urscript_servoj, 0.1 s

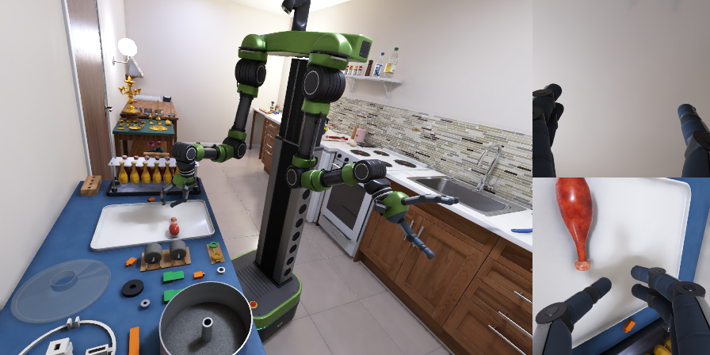R joints -20 6 98 4 -111 38, 530 -99 101, 50 -17 -85, 82 -23 53, 22, tips 0 -20 146, 12 19 147, -12 19 147. L joints 78 -8 131 1 -69 -1, 192 731 376, 22 97 8, 2 7 -100, 126, tips 0 75 145, 12 -74 147, -12 -74 147. Torso joints 709. Base. Camera 864 795 652, -65 -66 -39, -75 65 15
servoj([-0.3488, 0.1101, 1.7028, 0.0676, -1.9410, 0.6573]) # right
rq_move(211) # right
set_thumb([0.000, -0.020, 0.146]) # right
set_index([0.012, 0.019, 0.147]) # right
set_middle([-0.012, 0.019, 0.147]) # right
servoj([1.3621, -0.1380, 2.2866, 0.0115, -1.1980, -0.0094]) # left
rq_move(0) # left
set_thumb([0.000, 0.075, 0.145]) # left
set_index([0.012, -0.074, 0.147]) # left
set_middle([-0.012, -0.074, 0.147]) # left
set_torso([0.709])
set_base([0.000, 0.000, 0.0000])

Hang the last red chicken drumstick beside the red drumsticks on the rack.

servoj([-0.3435, 0.1606, 1.5968, 0.2617, -1.9373, 0.7381]) # right
set_thumb([0.000, -0.019, 0.146]) # right
set_base([0.000, 0.000, 0.0001])
